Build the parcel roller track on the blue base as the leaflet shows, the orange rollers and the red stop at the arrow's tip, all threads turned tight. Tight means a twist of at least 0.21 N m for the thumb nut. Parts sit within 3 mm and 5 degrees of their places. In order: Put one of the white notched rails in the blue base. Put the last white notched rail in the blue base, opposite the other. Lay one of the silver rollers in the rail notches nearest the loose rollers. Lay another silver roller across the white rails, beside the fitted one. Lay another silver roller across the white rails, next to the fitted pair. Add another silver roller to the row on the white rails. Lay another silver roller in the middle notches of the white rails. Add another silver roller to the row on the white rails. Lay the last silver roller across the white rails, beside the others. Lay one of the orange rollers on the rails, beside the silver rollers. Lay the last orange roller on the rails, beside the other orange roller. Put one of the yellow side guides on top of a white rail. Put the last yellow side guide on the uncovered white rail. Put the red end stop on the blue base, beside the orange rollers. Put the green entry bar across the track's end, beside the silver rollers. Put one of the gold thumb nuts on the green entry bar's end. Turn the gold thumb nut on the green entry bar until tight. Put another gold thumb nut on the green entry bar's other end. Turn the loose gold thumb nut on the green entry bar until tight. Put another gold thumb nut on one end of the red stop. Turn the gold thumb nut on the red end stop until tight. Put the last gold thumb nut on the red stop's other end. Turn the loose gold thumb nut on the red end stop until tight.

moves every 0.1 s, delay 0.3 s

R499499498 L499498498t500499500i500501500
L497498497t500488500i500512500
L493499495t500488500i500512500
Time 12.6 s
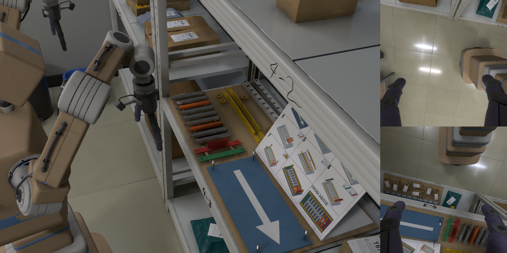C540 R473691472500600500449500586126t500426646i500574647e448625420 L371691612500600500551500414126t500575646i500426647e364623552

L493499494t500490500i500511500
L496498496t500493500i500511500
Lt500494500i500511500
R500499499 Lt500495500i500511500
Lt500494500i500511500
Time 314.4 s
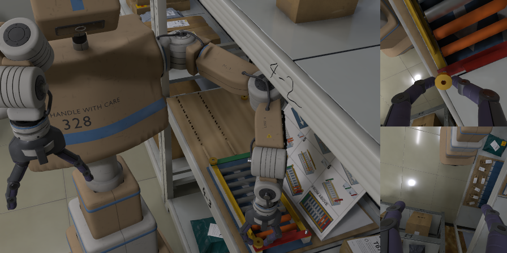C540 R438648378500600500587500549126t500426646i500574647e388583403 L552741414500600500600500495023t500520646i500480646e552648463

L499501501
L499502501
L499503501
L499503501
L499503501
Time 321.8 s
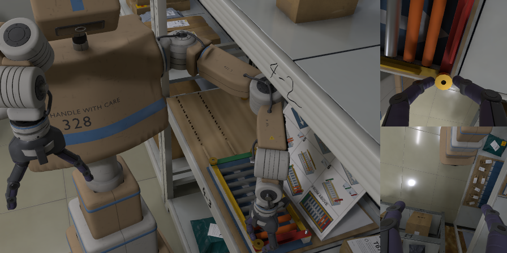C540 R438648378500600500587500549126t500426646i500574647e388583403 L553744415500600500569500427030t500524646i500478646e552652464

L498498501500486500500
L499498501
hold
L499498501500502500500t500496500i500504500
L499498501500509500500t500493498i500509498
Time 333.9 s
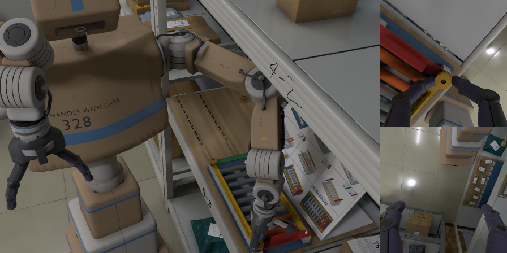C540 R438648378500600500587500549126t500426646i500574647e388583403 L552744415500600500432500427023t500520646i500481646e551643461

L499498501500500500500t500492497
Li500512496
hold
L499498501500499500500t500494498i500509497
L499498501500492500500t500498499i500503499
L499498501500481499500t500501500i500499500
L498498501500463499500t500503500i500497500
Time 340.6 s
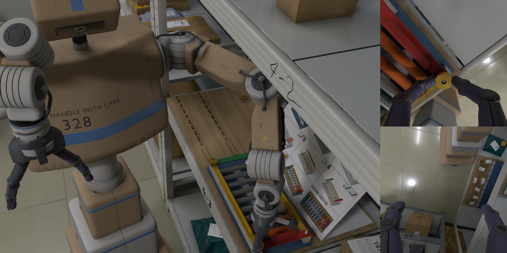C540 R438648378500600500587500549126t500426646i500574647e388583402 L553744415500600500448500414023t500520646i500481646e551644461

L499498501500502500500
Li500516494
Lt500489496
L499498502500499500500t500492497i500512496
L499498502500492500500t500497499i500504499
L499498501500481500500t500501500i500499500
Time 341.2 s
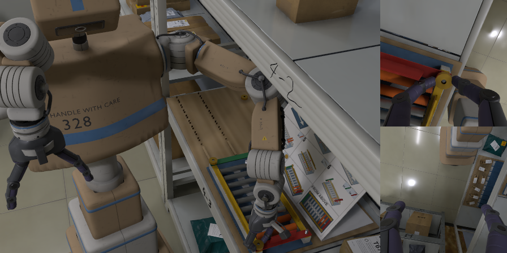C540 R438648378500600500587500549126t500426646i500574647e388583403 L553744415500600500423500436024t500521646i500481646e551644461

L499498501500463500500t500502500i500497500
L499498501500448500500t500502500
L499498501500440500500
L498499501500438500500
L498499501500439500500
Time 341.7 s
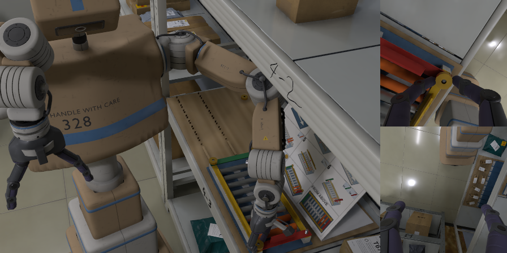C540 R438648378500600500587500549126t500426646i500574647e388583403 L553744415500600500453500412028t500523646i500479646e552646462

L499498501500439500500i500499500
L499498501500438500500e498507498
L498499501500438500500e497503496
L498498501500438500500e498501497
L499498501500442500500t500501500e498499497
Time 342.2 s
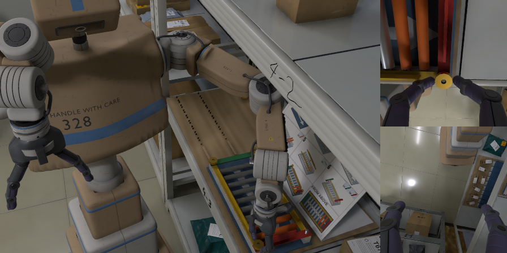C540 R438648378500600500587500549126t500426646i500574647e388583403 L553744415500600500559500419030t500524646i500477646e552652464

L499498501500463500500
hold
L499499502501498500500
hold
L499498501
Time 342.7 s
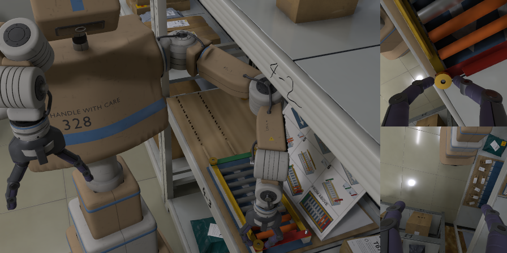C540 R438648378500600500587500549126t500426646i500574647e388583403 L553744415500600500600500495031t500524646i500477646e552652464

L498498501500501500500t500495500i500504500
L498498501499508500500t500494499i500509498
L499498501499519500500t500496500i500503500
L499498501500537500500t500493498i500510497
L499499501500552499500t500487495i500520492
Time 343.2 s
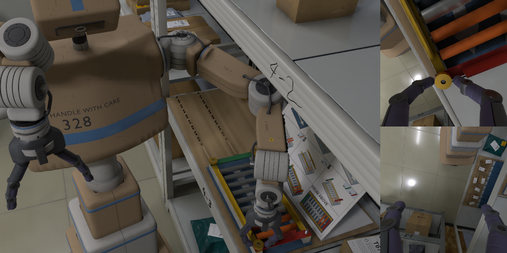C540 R438648378500600500587500549126t500426646i500574647e388583403 L552744415500600501600500494027t500522646i500478646e552651463

L498499501500559499500t500484494i500524490
L499498501500561500500t500486495i500521492e495486495
L499498501500562500500t500485495
L498498501500561500500t500486495i500520493
L498498501500561500500t500487495i500519493e497497496
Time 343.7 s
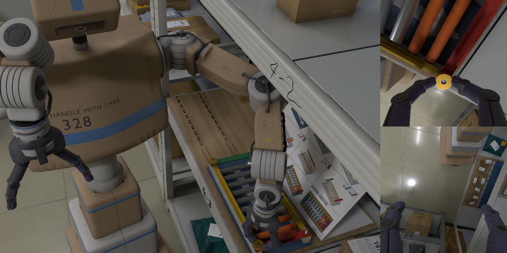C540 R438648378500600500587500549126t500426646i500574647e388583403 L553744415500600500564500423023t500520646i500481646e552647462

L498498501500563500500i500518493e498501498
L498498501500562500500t500488496i500516494e498502498
L498498501500557500500t500489496
L498498501500537500500i500515495
Lt500490497
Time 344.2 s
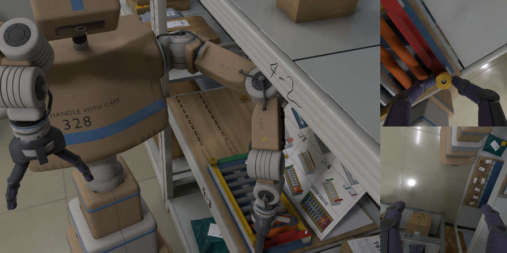C540 R438648378500600500587500549126t500426646i500574647e388583402 L553744415500600500458500409023t500520646i500481646e551644461

hold
L498498502500500500500i500514495
Lt500491497
L498498501500498500500t500493498i500510497
L498499501500491500500t500498499i500503499
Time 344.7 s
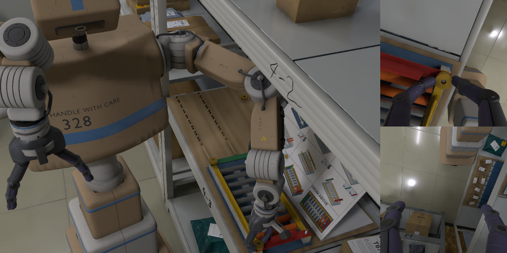C540 R438648378500600500587500549126t500426646i500574647e388583402 L553744415500600500423500436023t500520646i500480646e550643461

L498499501500481500500t500501500i500499500
L499498502500463500500t500503500i500497500
L499498501499447500500t500503500i500498500
L499499501500439500500
L499499501500439500500
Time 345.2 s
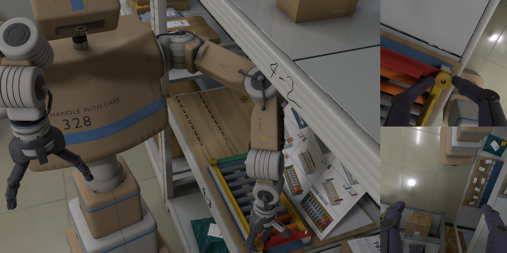C540 R438648378500600500587500549126t500426646i500574647e388583402 L552744415500600500436500423026t500521646i500479647e551644461

L499499501500438500500
L499499501500438500500i500499500
L499499501500438500500
L499498501500439500500e498506497
L499498501501439500500e496501497
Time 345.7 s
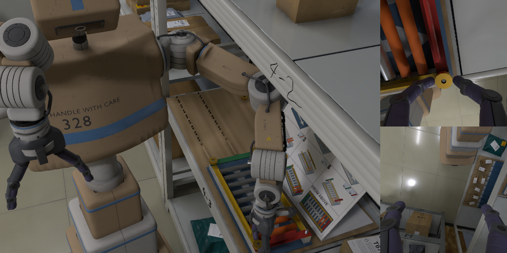C540 R438648378500600500587500549126t500426646i500574647e388583402 L552745415500600500540500408030t500524646i500477647e552651463

L499498501500443500500
L499498501500464500500
L499499502500486500500
hold
hold
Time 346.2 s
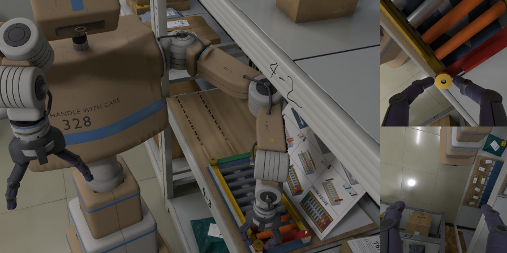C540 R438648378500600500587500549126t500426646i500574647e388583403 L553744415500600500599500490031t500524646i500476647e552653464

L498498501500509500500t500496500i500504500
L498498501500520500500t500494498i500510497
L499498501500538500500t500497500i500504500e497491494
L499498501500552500500t500493498i500510497
L499498501500559499500t500486495i500519492
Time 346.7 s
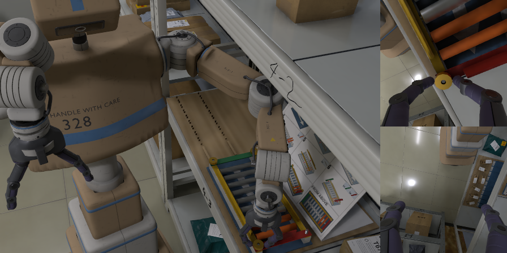C540 R438648378500600500587500549126t500426646i500574647e388583403 L552745415500600500599500487028t500522646i500478647e552653464

L498498501500562499500t500482493i500526488
L498498501500563500500t500484494i500523491
L498498501500562500500t500484494
L498497501500562500500
L498497501500562500500t500485495i500521492
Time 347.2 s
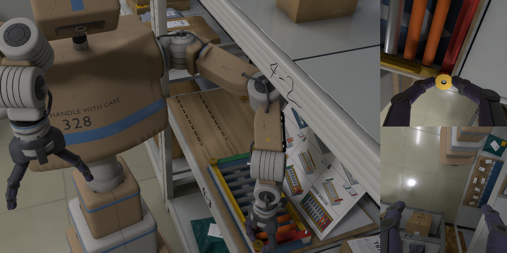C540 R438648378500600500587500549126t500426646i500574647e388583402 L553745415501600500545500411023t500520645i500481646e551647462

L498498501500561500500t500486495i500520492e498499496
L498498501500558500500t500487495i500519493e499505500
L499498501500536500500t500488496i500518494
L499498501500514500500t500489496i500517494
Li500516494
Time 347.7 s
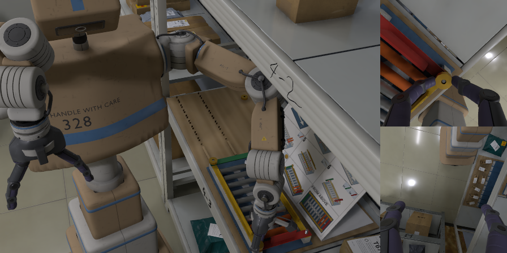C540 R438648378500600500587500549126t500426646i500574647e388583403 L553745415500600500439500420023t500520646i500480646e551644461

L498498502t500490496i500515494
Lt500490497i500515495
Li500514495
L499498501500499500500t500493498i500511497
L499498501500492500500t500497499i500504499
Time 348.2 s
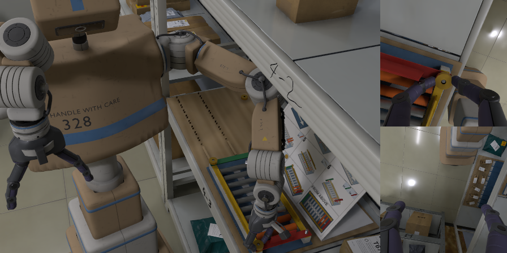C540 R438648378500600500587500549126t500426646i500574647e388583403 L552745415500600500423500436024t500520646i500480646e551644461

L498498501500481500500t500501500i500499500
L498498501500464500500t500503500i500497500
L499498501500448500500
L499498501500439500500t500501500
L499498501500438500500
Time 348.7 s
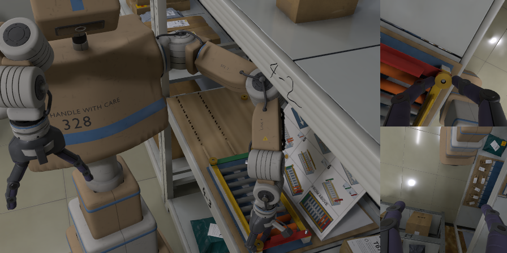C540 R438648378500600500587500549126t500426646i500574647e388583403 L552745415500600500437500423026t500521646i500479647e551645462

L499499502500438500500
L499499502500440499500t500501500
L499498501500440500500e498505498
L499498501500439500500e497500496
L499498501500439500500
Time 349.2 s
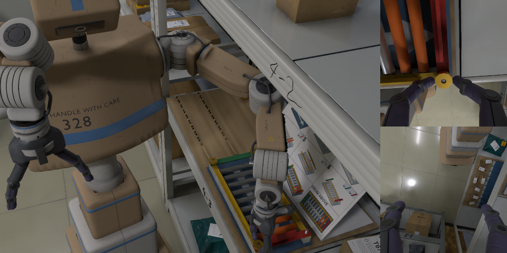C540 R438648378500600500587500549126t500426646i500574647e388583403 L552744415500600500550500413030t500523646i500477647e552652464

L499498501500442500500i500499500e497500495
L499499501500463500500
L498498500500485500500
hold
hold
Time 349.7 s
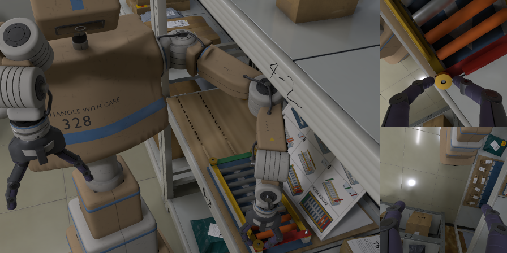C540 R438648378500600500587500549126t500426646i500574647e388583402 L553744415500600500600500493031t500524646i500476647e552652463

L499498502500509500500t500496500i500505500
L499498502500520500500t500494498i500510497
L499498501500537500500t500497500i500504500
L499498501500552500500t500493498i500510497
L499498501500559500500t500487495i500519493
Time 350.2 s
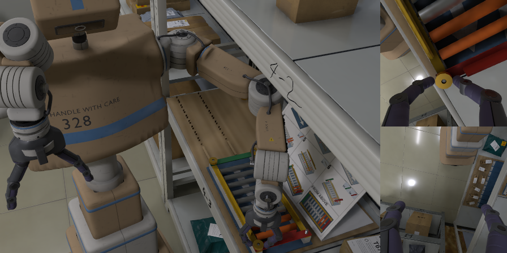C540 R438648378500600500587500549126t500426646i500574647e388583402 L552744415500600500598500482027t500522646i500479646e552651463

L499499501500563500500t500483493i500525489
L499498501499562500500t500485494i500522490
L499498501499562500500t500485495i500522491
L499498501500561499500i500521492
L499498501500562499500e496495496
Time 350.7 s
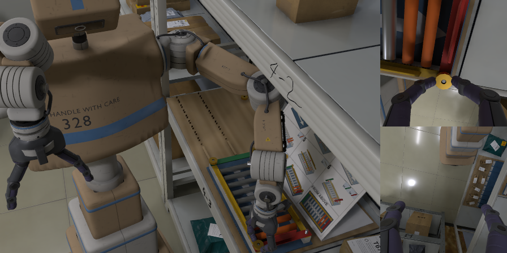C540 R438648378500600500587500549126t500426646i500574647e388583402 L553745415500600500544501410023t500520645i500481646e551648462

L499498501500562500500t500486495e498500498
L499498502500557500500i500520492
L499498502500537500500t500487496i500519493
Lt500488496i500518494
Li500517494
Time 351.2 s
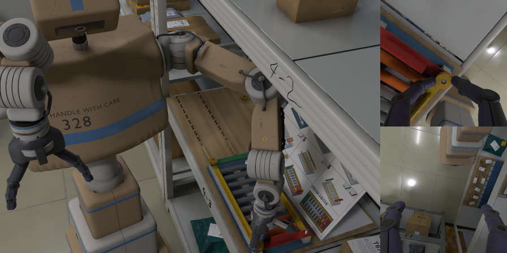C540 R438648378500600500587500549126t500426646i500574647e388583403 L553745415500600500432500427023t500520646i500481646e551644461

L499498501500500500500t500488496i500516494
Lt500489496i500515494
Li500514495
L499498502500498500500t500492498i500511497
L499498502500491500500t500497499i500504499
L499499501500481500500t500501500i500499500
L499499501500463500500t500503500i500497500
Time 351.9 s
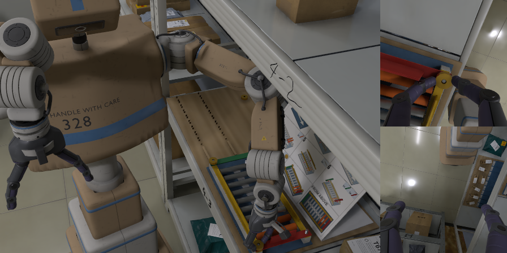C540 R438648378500600500587500549126t500426646i500574647e388583402 L553744415500600500424500435024t500521646i500480646e551643461

L499499501500448500500
L499499501500440500500
L499498501500439499500i500499500
L498498501500439499500i500499500
L498499501500437500500
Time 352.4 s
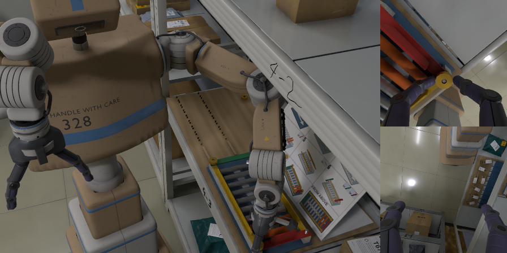C540 R438648378500600500587500549126t500426646i500574647e388583402 L553745415500600500485500401030t500524646i500478646e552647462

L499499501500438500500
L499499501500438500500e498506498
L499498501500438500500e497501496
L499498501500443500500
L499498501500464500500e497500496
